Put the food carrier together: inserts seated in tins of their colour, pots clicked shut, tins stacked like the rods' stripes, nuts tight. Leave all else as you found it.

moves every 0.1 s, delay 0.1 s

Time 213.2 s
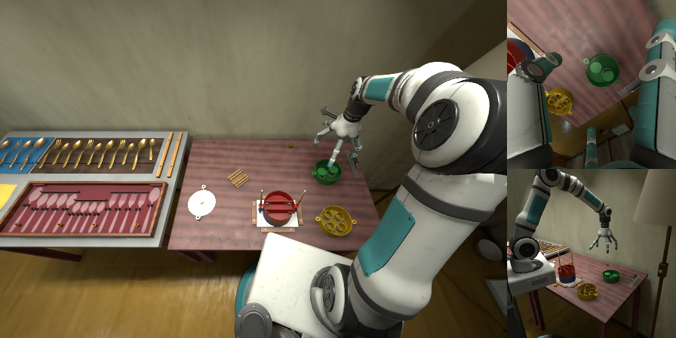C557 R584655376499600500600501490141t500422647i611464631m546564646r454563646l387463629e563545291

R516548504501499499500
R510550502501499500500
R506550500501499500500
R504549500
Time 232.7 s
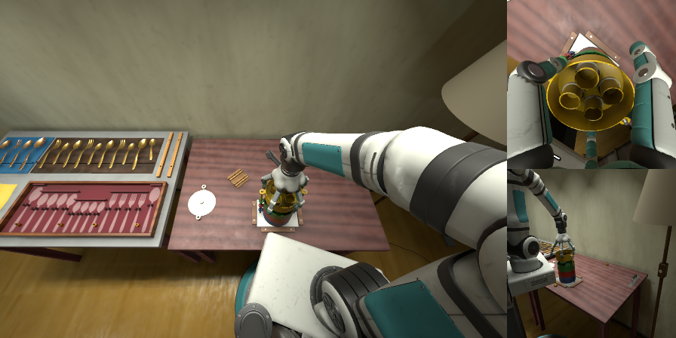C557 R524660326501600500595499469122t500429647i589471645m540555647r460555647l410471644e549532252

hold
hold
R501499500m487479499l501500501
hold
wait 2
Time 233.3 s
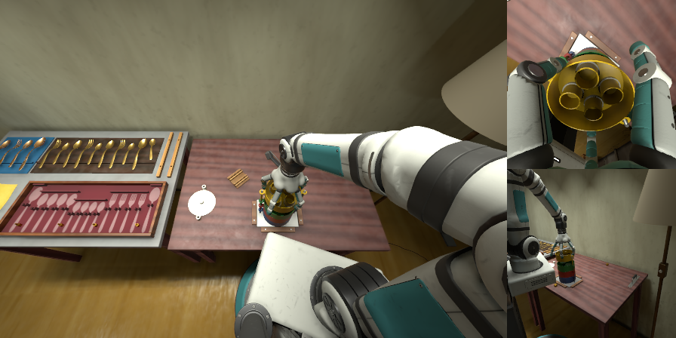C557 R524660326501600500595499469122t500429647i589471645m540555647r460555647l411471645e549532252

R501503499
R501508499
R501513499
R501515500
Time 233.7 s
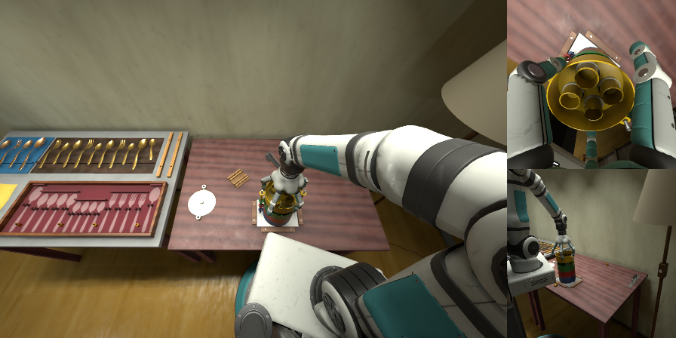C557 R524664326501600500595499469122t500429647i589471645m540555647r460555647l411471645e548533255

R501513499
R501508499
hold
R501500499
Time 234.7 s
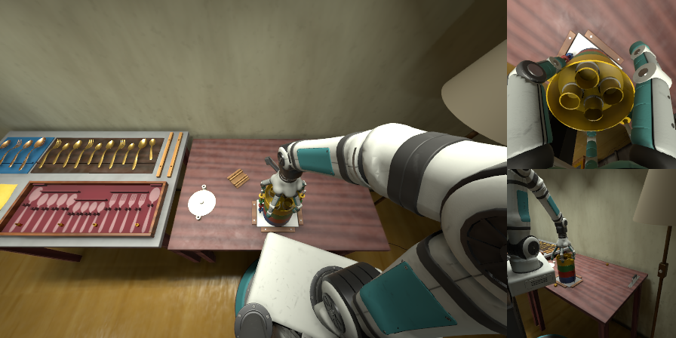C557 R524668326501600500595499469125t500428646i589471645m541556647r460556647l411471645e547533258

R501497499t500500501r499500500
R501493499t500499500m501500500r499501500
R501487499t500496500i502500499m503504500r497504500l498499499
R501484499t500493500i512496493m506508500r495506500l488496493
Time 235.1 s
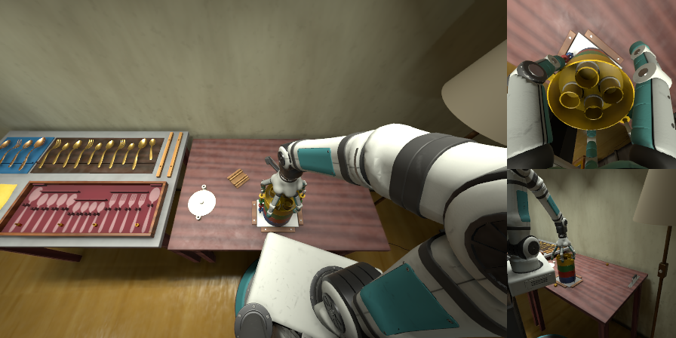C557 R524666326501600500595499469127t500426647i589471645m542557647r459557647l411471645e548533256

R501487499i513496492m504506500l484495490
R500492500t500497500i513496492l484495490
R500495500t500501500i512496491l488496492
Rt500502500i510497492l491497493
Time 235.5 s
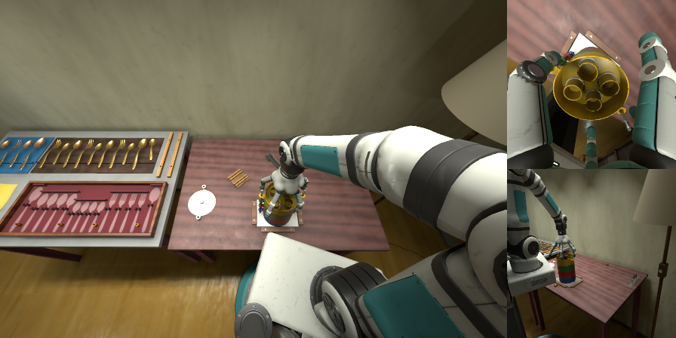C557 R524661326501600500595499469141t500420647i602467638m546563647r454563647l395466636e549532253

Ri508497493l495498495
Ri505498496l497499497
R501499500i503499497m499499500r501499500
R501496500t500504500m497496500r503497500l497499497
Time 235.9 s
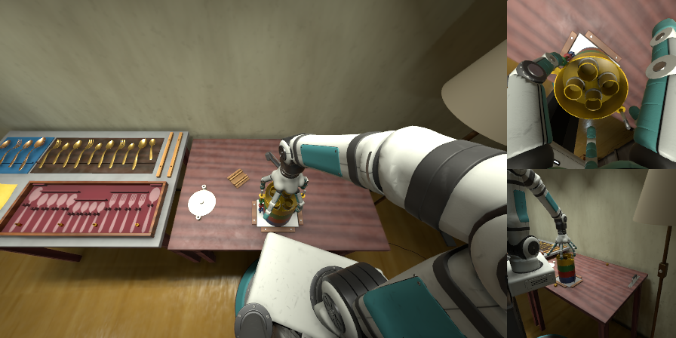C557 R524661326501600500595499469140t500422647i612463630m546563647r454563647l390464632e549532253

R501491499t500507500m495494500r505494500
R501483499t500510500m494492500r506492500
R499476499t500509500m493491500r507491500
R489474501500499500500t500507500m493491500r507491500
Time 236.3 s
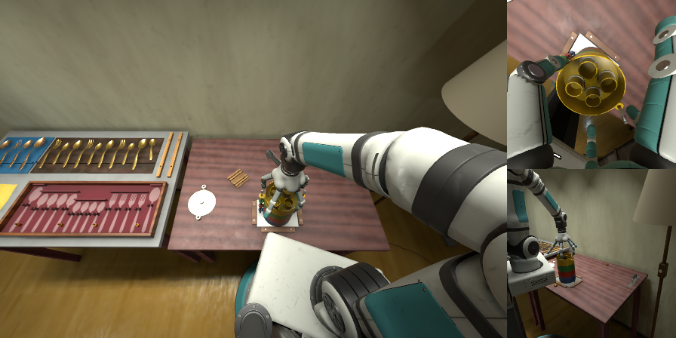C557 R524656326501600500595499469123t500430647i612463629m541556647r459556647l390464632e551532248

R476475503500498500500t500505500m493491500r507491500
R465484505500497500500t500505500m493490500r507491500
R458493506500496500500t500506500m493490500r507490500
R455497506500495501500t500508500m493490500r507490500
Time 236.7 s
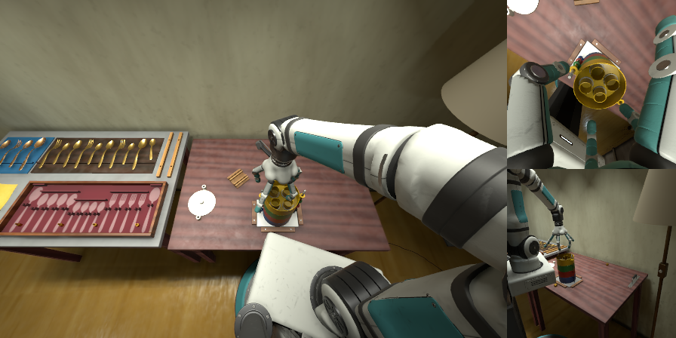C557 R512647328501600500596499473100t500437647i612463629m533545647r467545647l390464632e549532251

R455499506500495501500t500508500m493491500r507490500
R456500506500496501500t500509500m493491500r507490500
R455499506500496501500t500509500m493490500r507490500
R455499506500495501500t500510500m493490500r507490500
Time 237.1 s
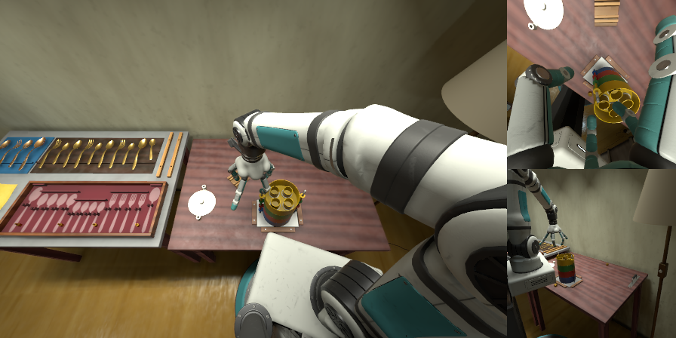C557 R491647331501600500598499480075t500448647i612463629m525534647r476534647l390464632e541534260

R455499506500495501500t500511500m493490500r507490500
R456499506500496501500t500512500m493490500r507490500
R456499506500496501500t500512500m495494500r503495500
R455499506500496501500t500511500m497495500r504495500
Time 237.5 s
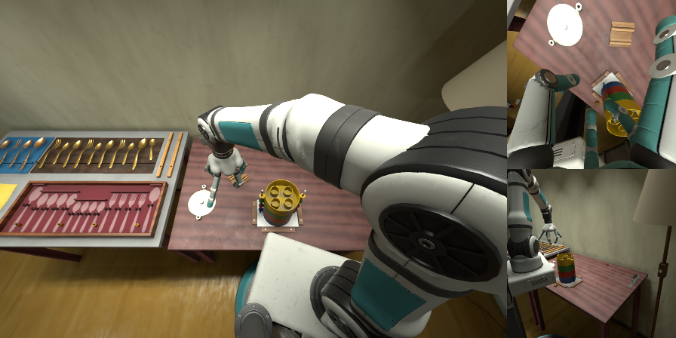C557 R471647334501600500599499487047t500461647i612463629m517523647r484523647l390464632e531537268

R455500506500496501500t500511500m497496500
R456502506500496501500t500508500
R458506505500496501500t500506497i500500501m496494497r504494497l498500498
R465519505501496501500t500502499m500499499r500499499l498499498
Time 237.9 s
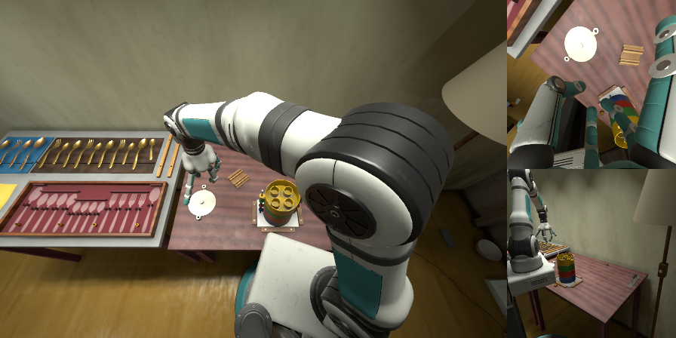C557 R451648337501600500600499493033t500474647i612463629m514519647r486519647l390464631e518544275

R474533504501497501500t500501500m500500499r500499500
R482540502500498501500t500507498i497501502m497496498r503496498l499499499
R488543501t500515493i496501504m492490494r508490494l502501501
R493544501t500518490i494502505m490487492r510487491l505502504
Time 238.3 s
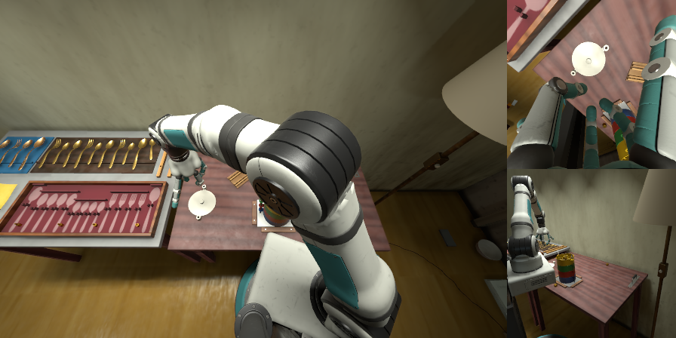C557 R439663338500600500600500497024t500479645i611464631m511515645r489515645l390464631e508552282

R495545500t500494503i502499498m503505502r497504502l497499497
R496545500501499500500t500489507m507509505r493509505
R497545500
R499543499
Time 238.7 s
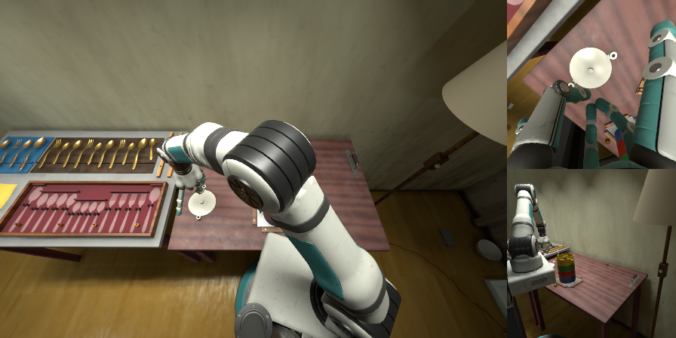C557 R437683339501600500600499498023t500479646i611464630m512515645r488515645l388463630e500562288

R500540499500500501500i501500499m501502501r499502501
R500534499
R501527499
R501517499
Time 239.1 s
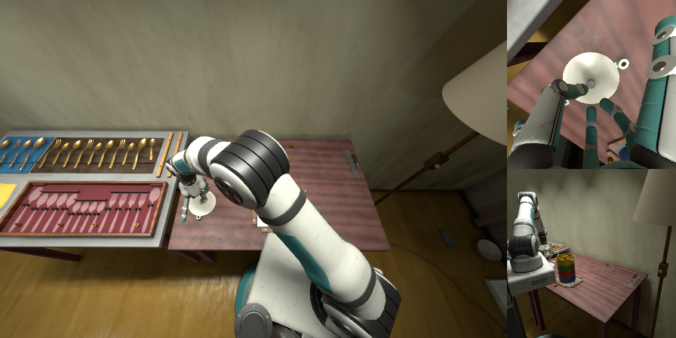C557 R436701339500600500600500498029t500477647i612463629m513518646r487518646l387463629e495570292

R501509499
R501504499
hold
R500499500
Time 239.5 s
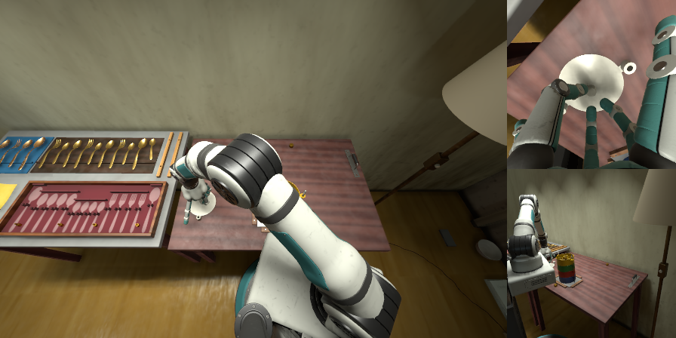C557 R436705338500600500600500498029t500477647i613463629m513518646r487518646l387463629e494571292

hold
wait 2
R501501499
R501504499
R500509499
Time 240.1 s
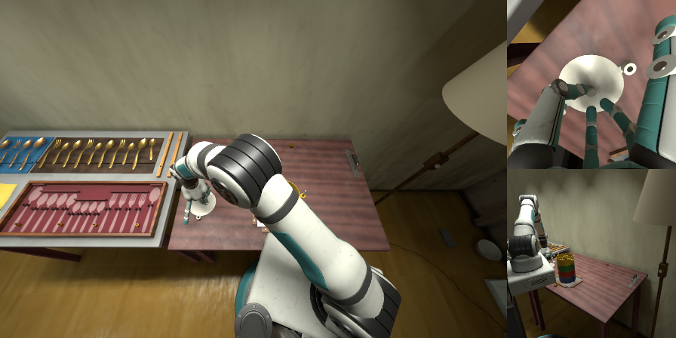C557 R436706339500600500600500498029t500477647i613463629m513518646r487518646l387463629e494572293

R500511500
R501510500
R501506499
R501502499
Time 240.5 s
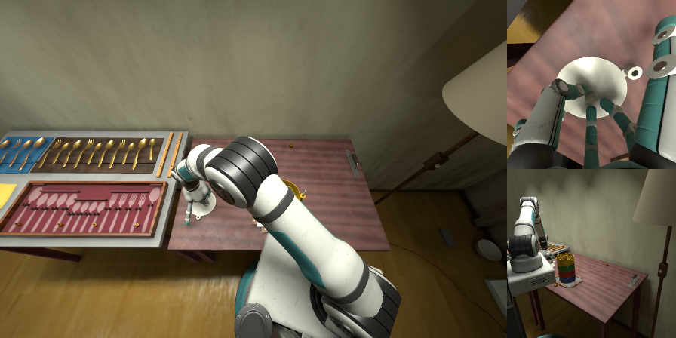C557 R436710339500600500600500498029t500477647i613463629m513518646r487518646l387463629e493575294

hold
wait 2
Rt500503500m499499500r501498500
R500500499t500505500m497497500r503496500
Rt500505500
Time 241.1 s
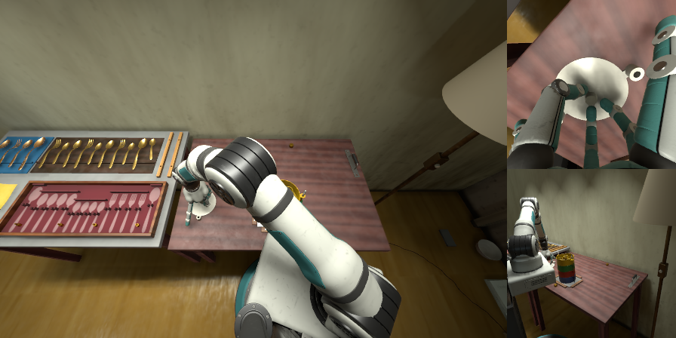C557 R436711339500600500600500498028t500479647i613463629m513518646r487518647l387463629e492575294

Rt500505500m497496500r503496500
Rt500505500m497496500r503496500
Rt500505500m498496500r503496500
Rt500502499m499499499r501499499
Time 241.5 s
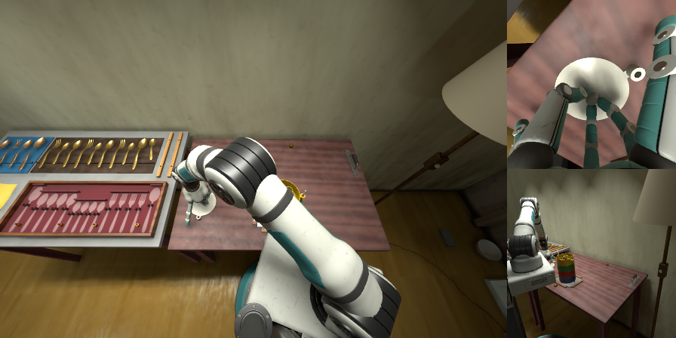C557 R436710339500600500600500498018t500484647i613463629m510514647r490514647l387463629e492575294

Rt500506496i498501502m497496497r503496497l502501502
Rt500510494i495502505m495493495r505493495l506502505
Rt500511494i494502505m494492495r506492495
R501495499i494502505m494492495l506502505
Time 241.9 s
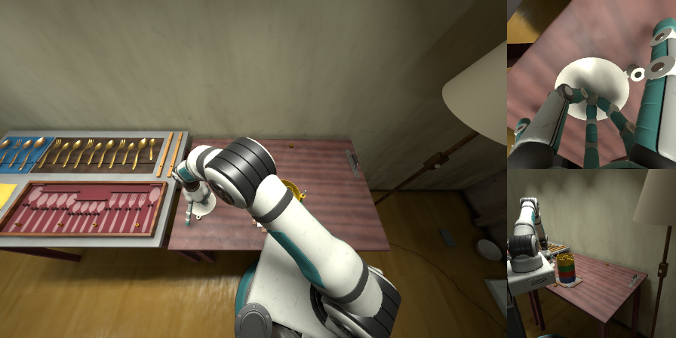C557 R436711339500600500600500498016t500485646i609465633m510514646r491513646l392465633e492575294

R502488499i494502505l506502505
R502476500500499500500i494502505l506502505
R504465499500497500500i494502504l506502504
R509456498500494500500i494502504l506502504
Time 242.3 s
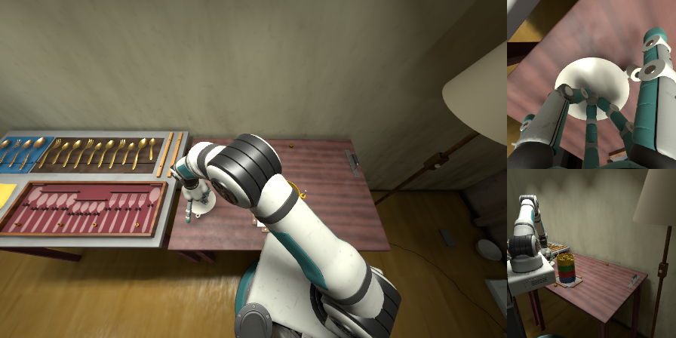C557 R437701338500600500600500500016t500486646i602467638m510514646r491513646l398467638e496569291

R516452497500490500500i493502504l506502504
R524453497500485500500i493502504l507502504
R531456496500481500500i493502504l506502504
R535458495500479500500i494502503
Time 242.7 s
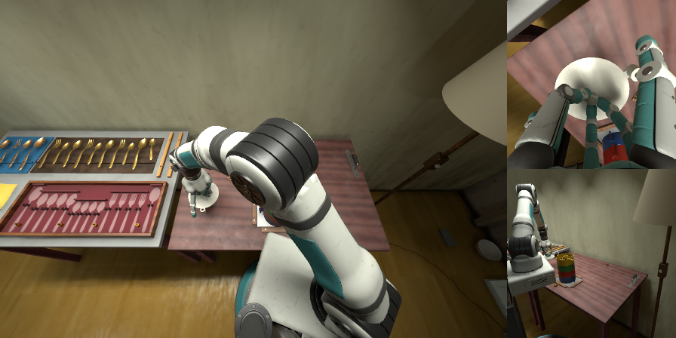C557 R447681337499600500598501522016t500486646i594469643m510514646r491513646l406469643e508554285

R536459494500477499500l503501502
R538461494500476499500i497501501l501501500
R540463494499476499500
R542465494499476499500
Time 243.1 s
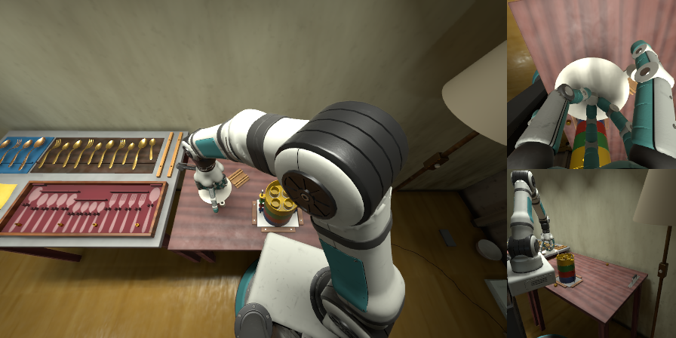C557 R463664335499600500583500555016t500486646i589471645m510514646r491513646l408470644e523542275

R543467494500476500500l502501501
R545470493500476500500
R547473493500476499500
R549477493500476499500
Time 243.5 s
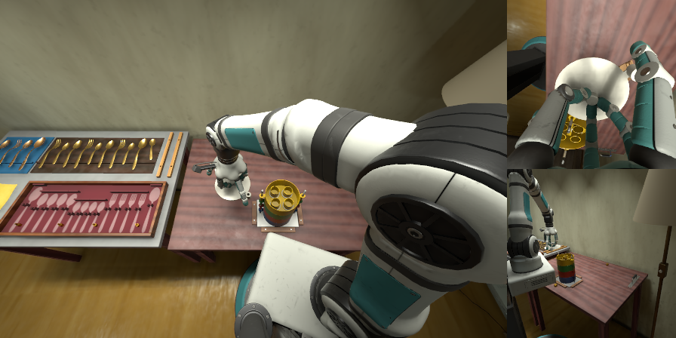C557 R483651332499600500557500582016t500486646i589471645m510514646r491513646l410471645e538535264

R550480493500476499500
R551482493500476499500
R552486492500477499500
R552494492500479499500
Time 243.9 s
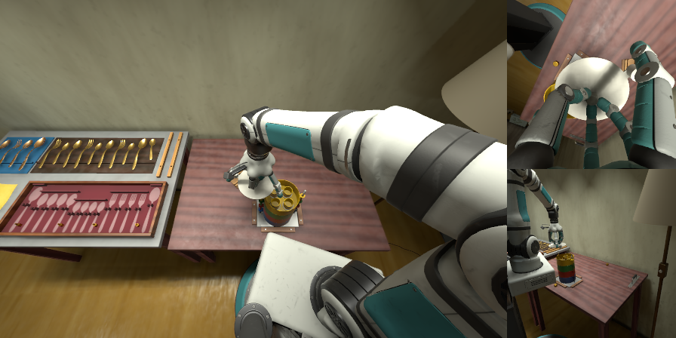C557 R505643329499600500524500597016t500486646i589471645m510514646r491513646l410471645e549532250

R550502492500481499500
R540511494500486499500
R529517495500491499500
R516517497500495499500
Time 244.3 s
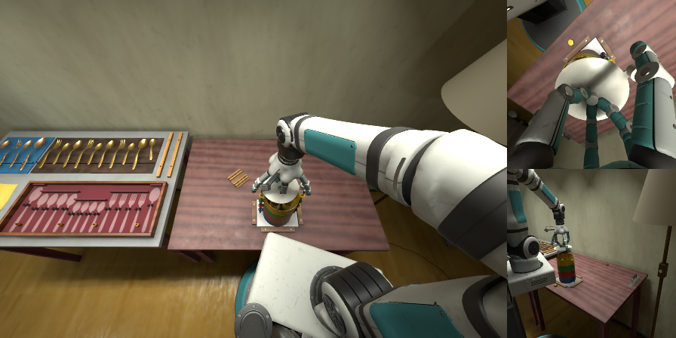C557 R523647327499600500502500600016t500486646i589471645m510514646r491513646l410471645e552532244

R507513499
hold
hold
R501499499500500500500
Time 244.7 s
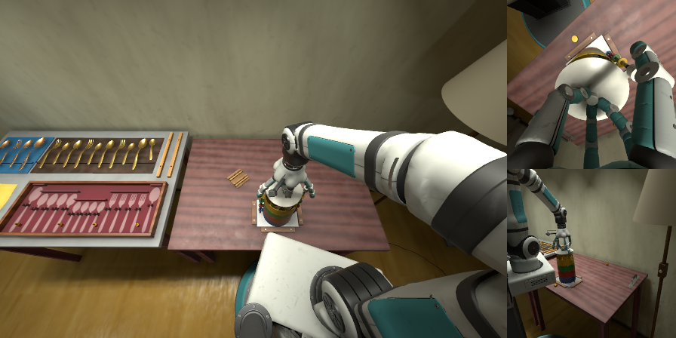C557 R524651326500600500500500600016t500486646i589471645m510514646r491513646l410471645e551532245

hold
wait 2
R500502500
R500505499
R500508499
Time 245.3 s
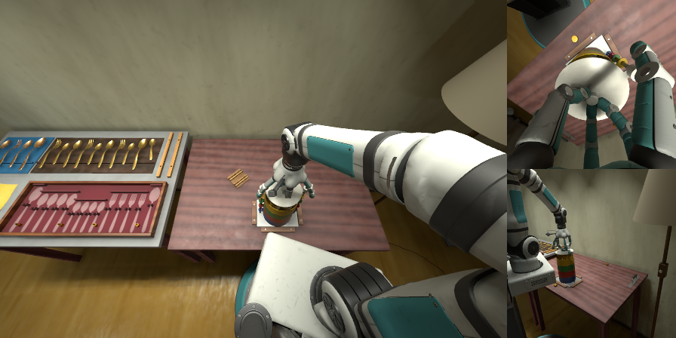C557 R524652326500600500500500600016t500486646i589471645m510514646r491513646l410471645e551532246

R501509499
R501509499
R501508499500499500500
R501509499
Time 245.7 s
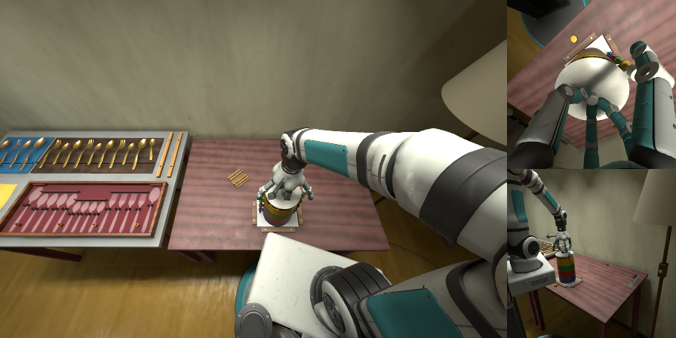C557 R524656326500600500499500600016t500486646i589471645m510514646r491513646l410471645e550532249

R501509500500500500500
R501508499
R501506499
R501503499
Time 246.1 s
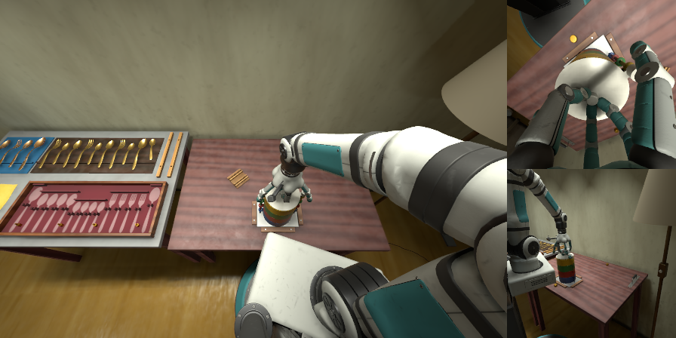C557 R524660326500600500499500600016t500486646i589471645m510514646r491513646l410471645e549532252

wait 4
R500501500t500505498m497496498r503497498
Rt500501500m500499500r500499500
R501502499t500499500m500501500r500501500
R501501499m501501500r499501500
R501496499t500498500m501501500
